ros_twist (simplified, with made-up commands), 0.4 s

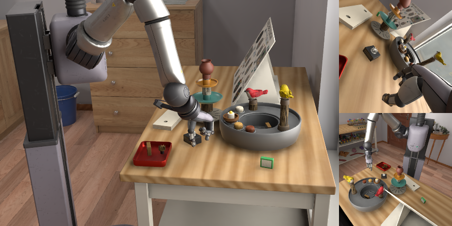R 375 -320 67, 0 0 -100, 86 52 0, 26, tips 12 12 104, 13 66 105, 5 36 62, -8 34 55. Base. Camera 111 -1516 672, 13 91 -39, 99 -16 -5

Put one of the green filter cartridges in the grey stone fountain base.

twist: {linear: {x: 0.104, y: -0.052, z: 0.007}, angular: {x: 0.00, y: 0.00, z: -0.70}}
gripper: {position: 0.026}
thumb: {thumb_x: 0.000, thumb_y: 0.000, thumb_z: 0.000}
index: {index_x: 0.000, index_y: 0.000, index_z: 0.000}
middle: {middle_x: 0.000, middle_y: 0.000, middle_z: 0.000}
ring: {ring_x: 0.000, ring_y: 0.000, ring_z: 0.000}
cmd_vel: {linear: {x: 0.000, y: 0.000}, angular: {z: 0.000}}
